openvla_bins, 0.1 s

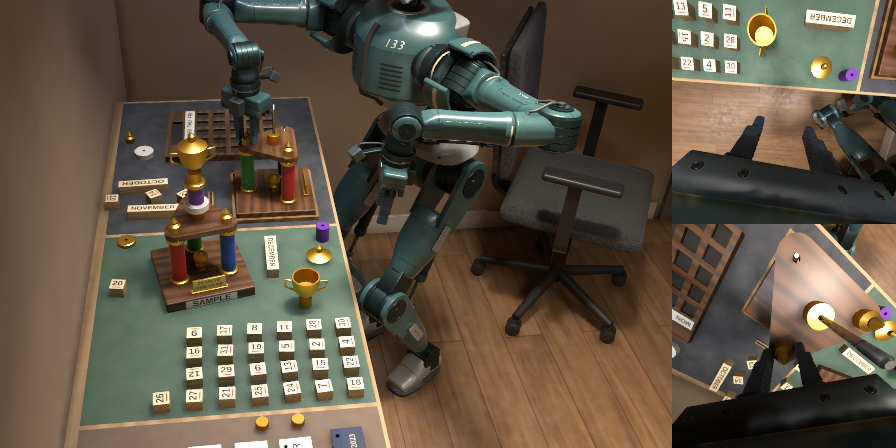R -211 -206 1956, -4 80 60, 84 35 -41, 31. L 95 -30 1701, -18 79 59, 2 -60 80, 54. Base. Camera 1202, 4 -80 -60

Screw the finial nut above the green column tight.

128 128 128 126 160 152 47 128 128 128 128 128 128 125 128 128 128
